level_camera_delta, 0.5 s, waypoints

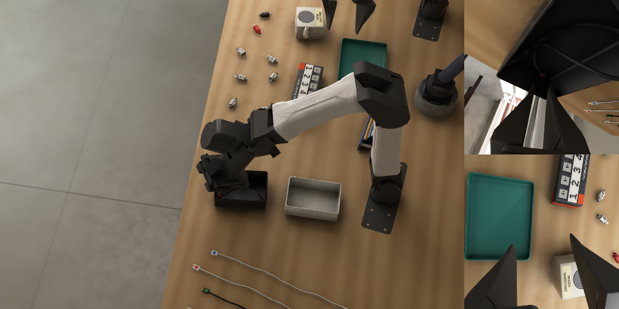R 304 1455 1310, -22 88 -42, -95 -29 -9, 75. L 5 1513 872, -47 87 -13, 40 8 -91, 19. Camera 1556, 1 84 54, 100 -2 0

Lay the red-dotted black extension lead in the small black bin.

R500500500 L501433488498500511500
